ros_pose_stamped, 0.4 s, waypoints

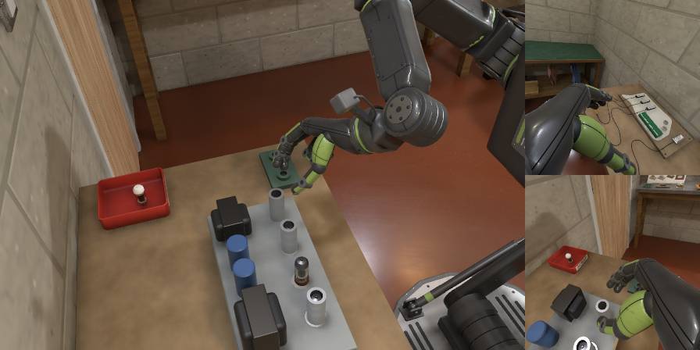R 516 -89 155, 63 5 -77, 7 -100 0, 46, tips 15 16 124, 24 77 126, 7 77 126, -10 40 66, -21 39 59. L 363 350 312, 76 -9 -64, -18 -98 -7, 96, tips 15 12 123, 21 -106 124, 4 -106 125, -13 -107 122, -28 -104 102. Base. Camera 680 430 686, -16 -70 -70, -96 28 -6
right_pose: {position: {x: 0.5163, y: -0.0895, z: 0.1548}, orientation: {x: -0.941, y: -0.035, z: -0.336, w: 0.012}}
right_gripper: {position: 0.0462}
right_thumb: {thumb_x: 0.0148, thumb_y: 0.0160, thumb_z: 0.1241}
right_index: {index_x: 0.0235, index_y: 0.0772, index_z: 0.1256}
right_middle: {middle_x: 0.0067, middle_y: 0.0772, middle_z: 0.1255}
right_ring: {ring_x: -0.0098, ring_y: 0.0403, ring_z: 0.0659}
right_little: {little_x: -0.0213, little_y: 0.0391, little_z: 0.0593}
left_pose: {position: {x: 0.3631, y: 0.3498, z: 0.3121}, orientation: {x: 0.900, y: -0.096, z: 0.425, w: 0.007}}
left_gripper: {position: 0.0960}
left_thumb: {thumb_x: 0.0150, thumb_y: 0.0120, thumb_z: 0.1231}
left_index: {index_x: 0.0211, index_y: -0.1057, index_z: 0.1242}
left_middle: {middle_x: 0.0040, middle_y: -0.1062, middle_z: 0.1253}
left_ring: {ring_x: -0.0126, ring_y: -0.1069, ring_z: 0.1215}
left_little: {little_x: -0.0282, little_y: -0.1044, little_z: 0.1022}
base: {forward: 0.0000, left: 0.0000, turn_left: 0.000}

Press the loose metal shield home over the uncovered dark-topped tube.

right_pose: {position: {x: 0.5259, y: -0.0923, z: 0.1348}, orientation: {x: -0.946, y: -0.034, z: -0.321, w: 0.011}}
right_gripper: {position: 0.0374}
right_thumb: {thumb_x: 0.0158, thumb_y: 0.0220, thumb_z: 0.1231}
right_index: {index_x: 0.0235, index_y: 0.0742, index_z: 0.1245}
right_middle: {middle_x: 0.0067, middle_y: 0.0742, middle_z: 0.1245}
right_ring: {ring_x: -0.0099, ring_y: 0.0402, ring_z: 0.0650}
right_little: {little_x: -0.0209, little_y: 0.0389, little_z: 0.0595}
left_pose: {position: {x: 0.3630, y: 0.3503, z: 0.3127}, orientation: {x: 0.900, y: -0.096, z: 0.425, w: 0.007}}
base: {forward: -0.0001, left: 0.0001, turn_left: 0.000}
